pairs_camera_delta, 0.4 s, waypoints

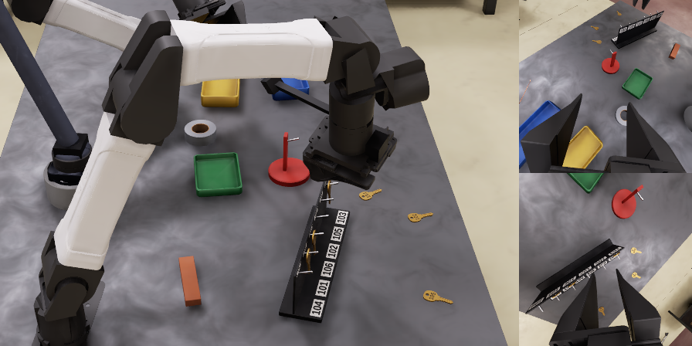R 89 -10 1228, 6 58 81, 52 -71 47, 35. L -53 -214 1468, 47 88 -4, -81 42 -40, 75. Camera 868, 0 -80 -60

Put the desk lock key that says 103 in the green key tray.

R: position x=+28 y=-16 z=+38 rotation rx=-7.4 ry=-7.6 rz=-15.5
